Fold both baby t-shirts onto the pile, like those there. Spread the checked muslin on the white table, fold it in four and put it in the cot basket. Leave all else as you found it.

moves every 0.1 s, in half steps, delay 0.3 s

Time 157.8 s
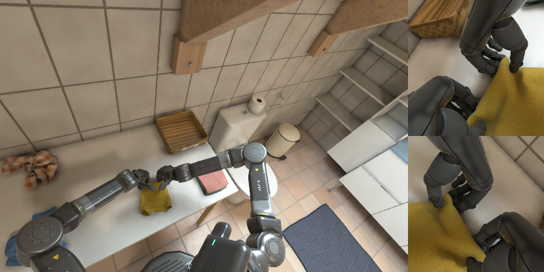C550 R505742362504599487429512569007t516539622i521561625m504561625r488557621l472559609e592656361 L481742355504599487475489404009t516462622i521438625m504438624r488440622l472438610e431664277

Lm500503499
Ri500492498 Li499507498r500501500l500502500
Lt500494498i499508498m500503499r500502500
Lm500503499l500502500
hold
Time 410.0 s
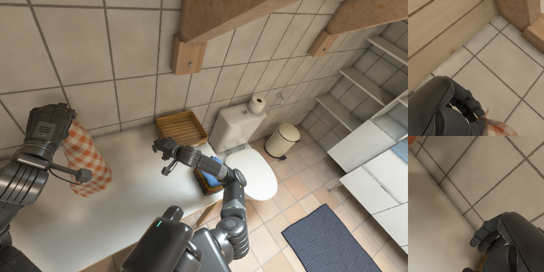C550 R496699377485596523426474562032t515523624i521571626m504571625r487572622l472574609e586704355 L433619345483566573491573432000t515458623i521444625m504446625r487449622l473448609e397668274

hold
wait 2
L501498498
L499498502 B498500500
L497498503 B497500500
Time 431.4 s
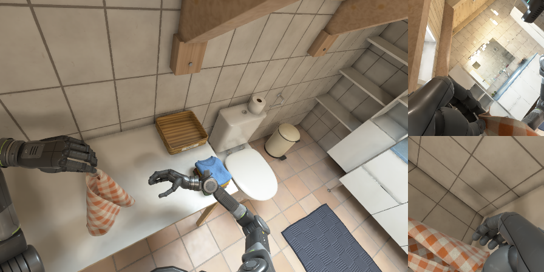C550 R498691332423500437437500577059t515510624i521583626m504584625r487584622l473586609e615721307 L455626314571568519430571505000t515458623i521444625m504446625r487449622l473448609e425664259

R489494448500516500500m500503500r500503500l500502499
R486494451499518502500t500496500i500504500m500504500r500504500l500503499
R484496456500520500500
R478496460500518500500t500497500i500503500m500503500r500503500
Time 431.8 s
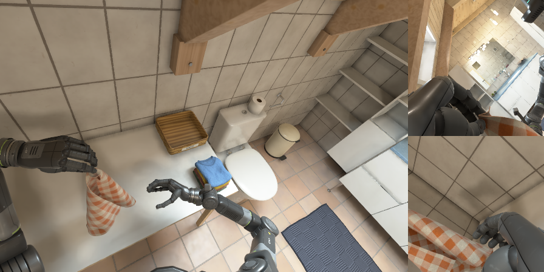C550 R498691322416501446446500584064t515507624i521586626m504587625r487587622l472590609e622718305 L456626314571568519430571505000t515458623i521444625m504446625r487449622l473448609e426663259

R473496461500514500500l500503499
R469498465500510500500
R467498469500508500500
R465496475
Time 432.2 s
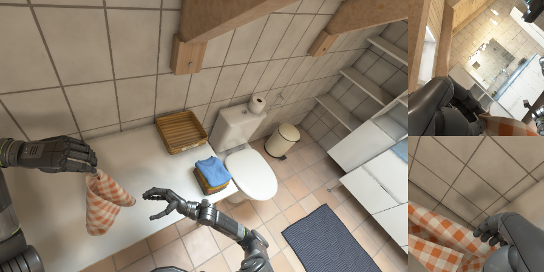C550 R494690314409500458458500591072t515503624i521590626m504591625r487591622l472592608e612732293 L455626313571568519430571505000t515458623i521444625m504446625r487449622l473448609e426663259

R466496477
R470498483
R475500487
R482498492
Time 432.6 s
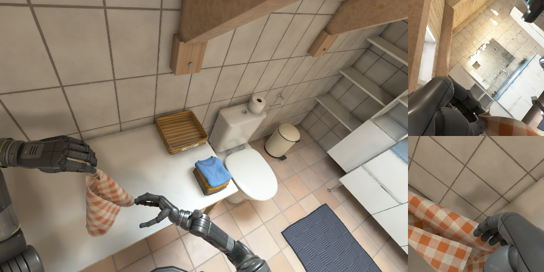C550 R486690307407500463463500593074t515502624i521591626m504592625r487592622l472594607e596742283 L455626314571568519430571505000t515458623i521444625m504446625r487449622l473448609e426663260

R486498496
R491498501500498500500
R491498505 L503498499
R492498510502498501500
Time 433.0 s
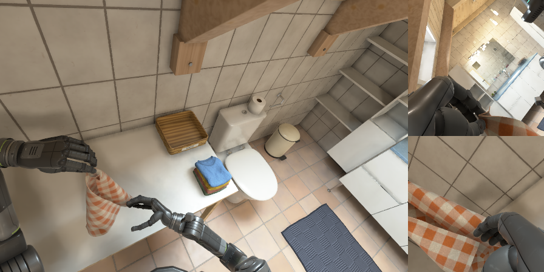C550 R481690305407500463463500593074t515502624i521591626m504592625r487592622l472594607e591743282 L455626313571568519430571505000t515458623i521444625m504446625r487449622l473448609e426663260

R492498510502498501500
R492498510500498500500
R492498510500498500500
R494498510500498500500
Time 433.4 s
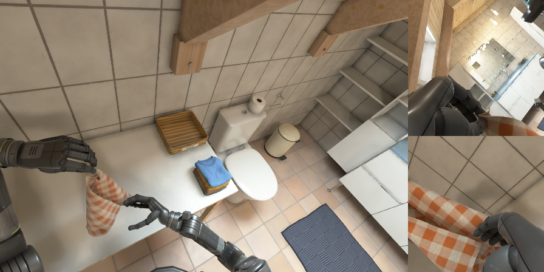C550 R479690306408500462462500592074t515502624i521591626m504592625r487592622l472594607e590742284 L455626314571568519430571505000t515458623i521444625m504446625r487449622l473448609e426663259

R496498509500498500500
R500498506
hold
hold
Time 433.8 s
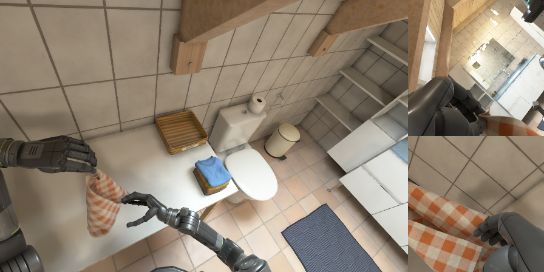C550 R477690309408500460460500592074t515502624i521591626m504592625r487592622l472594607e589741288 L455626314571568519430571505000t515458623i521444625m504446625r487449622l473448609e426663260

R501496498
hold
hold
hold
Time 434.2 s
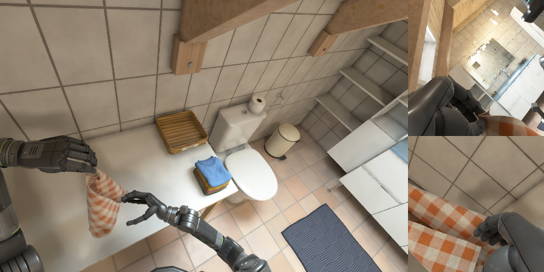C550 R477690309408500460460500592074t515502624i521591626m504592625r487592622l472594607e589741288 L455626314571568519430571505000t515458623i521444625m504446625r487449622l473448609e426663260

hold
hold
hold
hold
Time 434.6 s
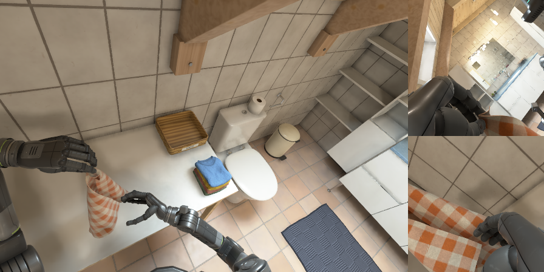C550 R476690309408500460460500592074t515502624i521591626m504592625r487592622l472594607e588741288 L455626314571568519430571505000t515458623i521444625m504446625r487449622l473448609e426663259

hold
hold
hold
R499498502
R498498506500498500500
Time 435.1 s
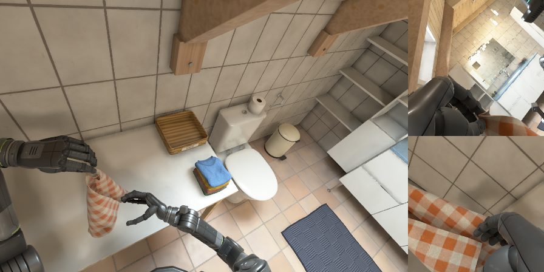C550 R476690309408500460460500592074t515502624i521591626m504592625r487592622l472594607e588741288 L455626314571568519430571505000t515458623i521444625m504446625r487449622l473448609e426663259

R494498508
R494496510500498500500
R494496508500498500500
R495496507500496500500e503490523
R494498504e503490523
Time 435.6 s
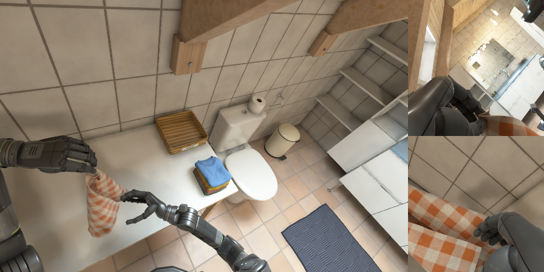C550 R476690310409500459459500591074t515502624i521591626m504592625r487592622l472594607e588740290 L455626314571568519430571505000t515458623i521444625m504446625r487449622l473448609e426663259

R495498502500496500500e500490520
R493496497500494500500e496492516
R487496495500492500500
R482498490500492500500
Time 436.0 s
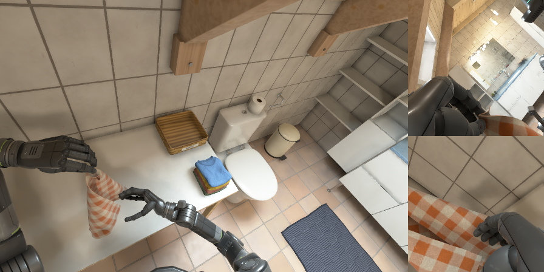C550 R474690312410500457457500590074t515502624i521591626m504592625r487592622l472594607e588738294 L455627314571568519430571505000t515458623i521444625m504446625r487449622l473448609e426664260

R481498488502490501500
R483496489500490500500
R486496492500492500500
R490498492500490500500
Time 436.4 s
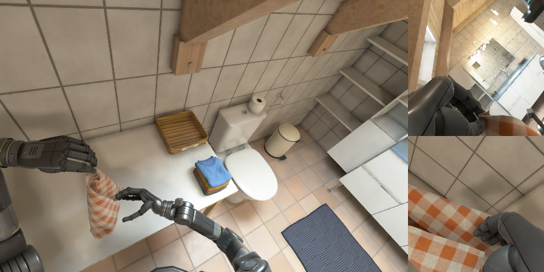C550 R471689311412500453453500588074t515502624i521591626m504592625r487592622l472594607e587737297 L455626314571568519430571505000t515458623i521444625m504446625r487449622l473448609e426664260

R495498491500488500500
R499498491500488500500
R502498490500490500500
R504498491500492500500
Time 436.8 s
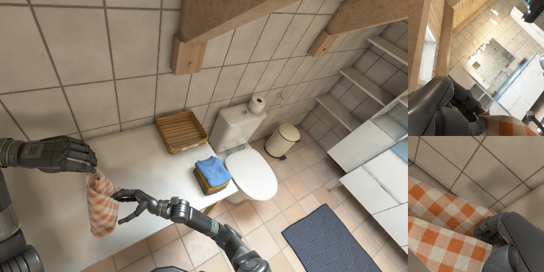C550 R468689309416500447447500584074t515502624i521591626m504592625r487592622l472594607e585735301 L455626314571568519430571505000t515458623i521444625m504446625r487449622l473448609e426664260

R504498491500494500500
hold
R502498496502498501500
hold
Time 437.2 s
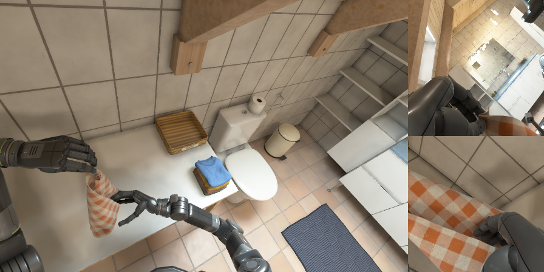C550 R468689307420500440440500580074t515502624i521591626m504592625r487592622l472594607e587732305 L455626314571568519430571505000t515458623i521444625m504446625r487449622l473448609e426664260

hold
hold
hold
hold
